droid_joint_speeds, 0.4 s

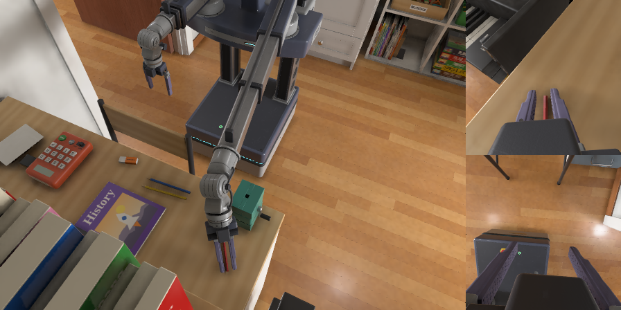R joints 1 2 12 0 -90 -1, 465 -178 725, 0 0 -100, 0 -100 0, 80. L joints 9 227 219 -22 -57 36, 1003 394 778, 49 39 -78, 62 -78 0, 22. Torso joints 474. Camera 1251 530 1729, -51 -25 -82, -43 90 0

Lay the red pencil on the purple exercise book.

[0.00, 0.000, 0.000, 0.00, 0.00, 0.00, 0.00, 0.00, -0.002, -0.002, 0.10, -0.12, -0.06, 0.73, 0.001]
